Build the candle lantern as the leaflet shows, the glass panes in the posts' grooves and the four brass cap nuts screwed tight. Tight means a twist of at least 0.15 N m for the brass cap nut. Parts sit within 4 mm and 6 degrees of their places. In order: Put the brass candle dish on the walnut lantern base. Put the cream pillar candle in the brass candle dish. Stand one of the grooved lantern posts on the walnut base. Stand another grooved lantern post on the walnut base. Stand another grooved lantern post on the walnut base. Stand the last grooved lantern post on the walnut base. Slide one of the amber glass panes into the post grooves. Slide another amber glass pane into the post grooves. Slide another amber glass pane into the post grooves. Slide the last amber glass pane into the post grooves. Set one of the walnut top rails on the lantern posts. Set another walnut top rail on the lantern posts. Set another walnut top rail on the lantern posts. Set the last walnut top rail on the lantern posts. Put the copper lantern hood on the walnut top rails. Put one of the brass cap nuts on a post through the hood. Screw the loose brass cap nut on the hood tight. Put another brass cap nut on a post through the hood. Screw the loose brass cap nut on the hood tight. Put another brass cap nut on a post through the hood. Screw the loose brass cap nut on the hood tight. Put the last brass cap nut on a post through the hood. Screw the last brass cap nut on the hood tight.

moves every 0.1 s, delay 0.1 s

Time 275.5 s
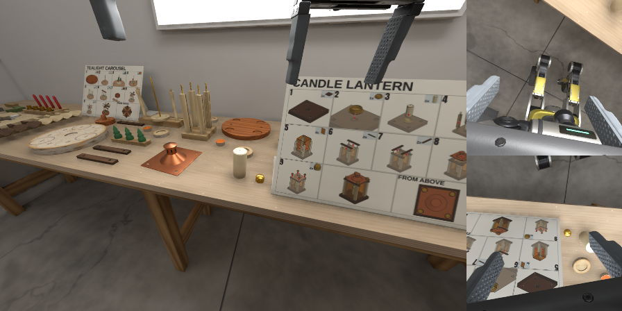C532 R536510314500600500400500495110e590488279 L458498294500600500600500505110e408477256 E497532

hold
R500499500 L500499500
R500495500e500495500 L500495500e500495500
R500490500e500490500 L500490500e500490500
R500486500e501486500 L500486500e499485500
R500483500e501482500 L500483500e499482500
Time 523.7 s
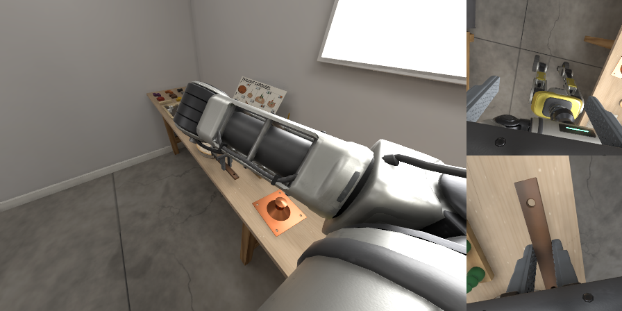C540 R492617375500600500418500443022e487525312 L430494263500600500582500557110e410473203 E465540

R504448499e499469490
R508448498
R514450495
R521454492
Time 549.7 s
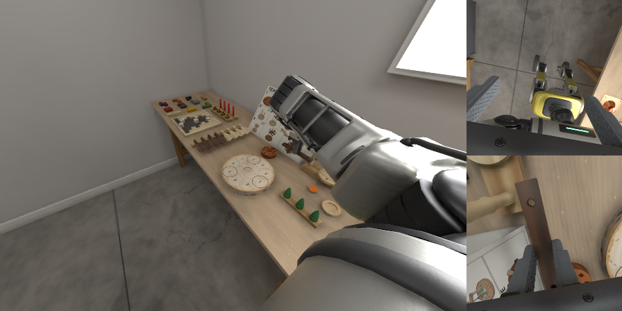C540 R574610395506600504419507442022e532530337 L430494263500600500582500557110e410473203 E465540

R500447500
R501447499500494500500
R504447497500485500500
R511452490499477500500e505465491
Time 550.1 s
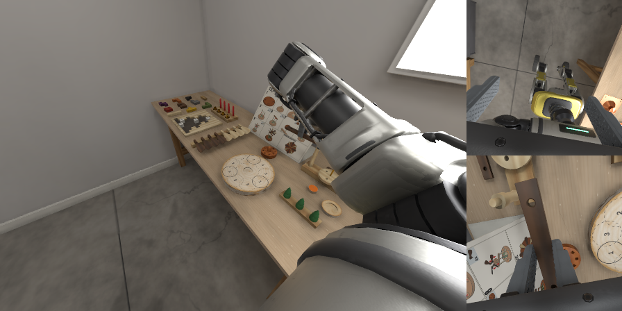C540 R575587394505600505425507434022e530516335 L430494263500600500582500557110e410473203 E465540

R521461481499473500500e510464490
R531473473500472500500
R537486468500472500500
R539495466500471500500
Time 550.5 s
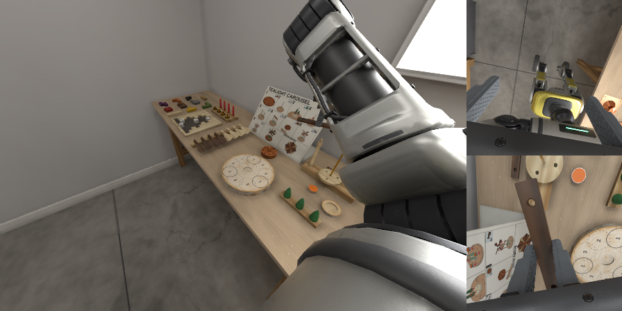C540 R587574384503600507458507410022e536502331 L430494263500600500582500557110e410473203 E465540

R540499465500471500500
R540500464500471499500
R540500464500471499500
R540500465500471500500e536485487
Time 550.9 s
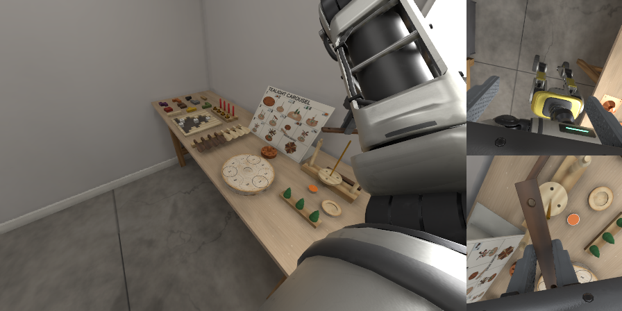C540 R604574368500600507500507400022e548494327 L430494263500600500582500557110e410473203 E465540

R540500465499471500500e538487485
R539500465499471499500
R539500465500472499500
R533500470500476500500
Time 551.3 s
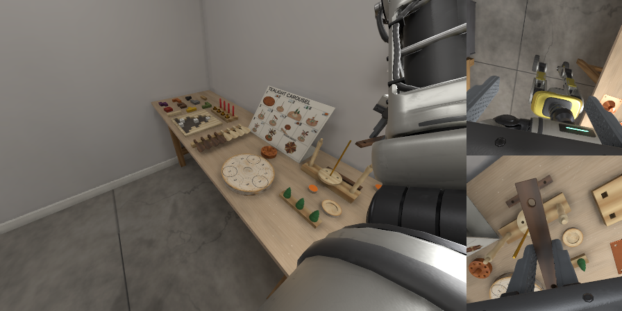C540 R621574353497600506541507409022e564489320 L430494263500600500582500557110e410473203 E465540

R525500478500482500500
R515500487500489500500
R506500495500495500500
hold
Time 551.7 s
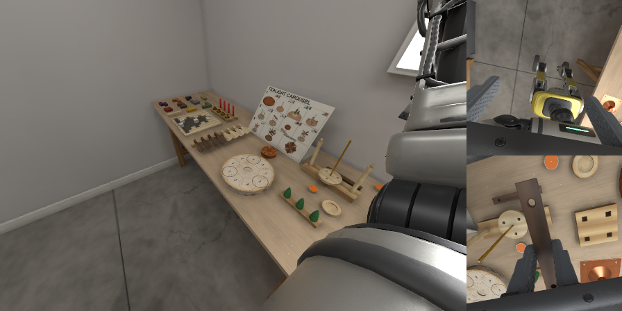C540 R629574346496600506557507418022e571489317 L430494263500600500582500557110e410473203 E465540

hold
B499500500
B497500500
B494500500
B490500500
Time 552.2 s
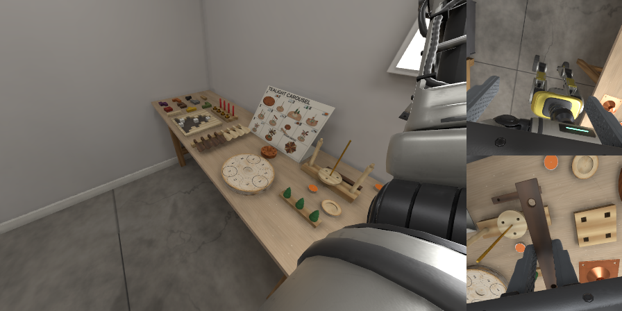C540 R629574346496600506557507418022e571489317 L430494263500600500582500557110e410473202 E465540

B485500500
B481500500
B477500500
B473500500
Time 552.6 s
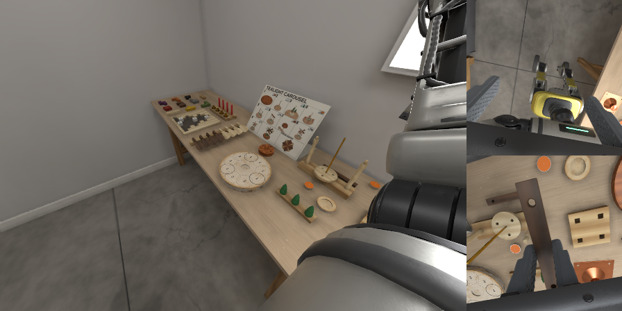C540 R628574346496600506557507418022e572489316 L430494263500600500582500557110e410473202 E465540

B469500501
B465500501
B462500500
B458500500
